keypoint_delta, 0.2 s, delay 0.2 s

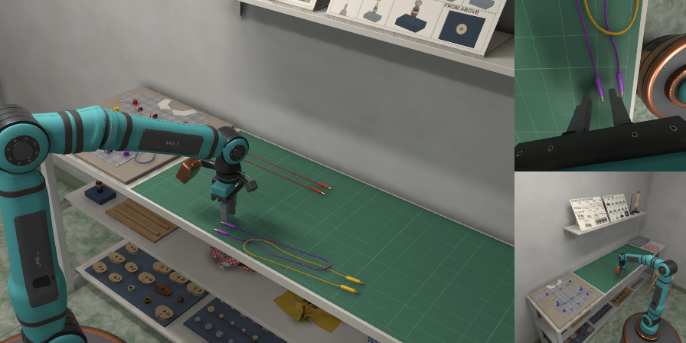R -47 1010 1383, 0 100 0, -46 0 -89, 28. Base. Camera 1054, 2 53 85, 100 -4 0

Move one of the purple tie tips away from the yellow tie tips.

R502529500496501495502501507 B500500500
